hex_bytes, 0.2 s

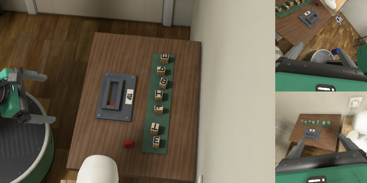R -228 987 617, 70 66 27, 26 12 -96, 110. L -195 1099 1161, 1 63 -77, -87 -38 -32, 110. Base. Camera 1340, 0 84 54, 100 -1 0

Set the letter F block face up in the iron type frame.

85780995B71E8238AC5D1801808800800800800000800800800
